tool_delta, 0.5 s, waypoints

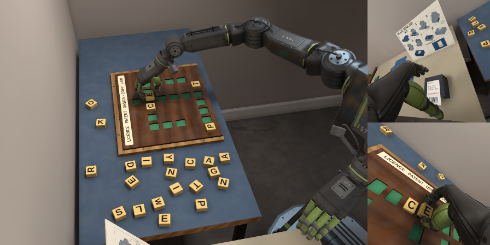R -129 958 1106, 0 100 -1, -98 0 -19, 29, tips 15 24 124, 24 68 125, 6 68 125, -10 42 56, -22 42 51. L 329 794 476, -1 100 0, 85 1 53, 96, tips 15 12 123, 21 -106 124, 4 -106 125, -13 -107 122, -28 -104 102. Base. Camera 1016, 0 71 70, 100 0 0

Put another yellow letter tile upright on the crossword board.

R491502512500499499485t502518495i499492498m499491497r500500500l501499500 L500500500
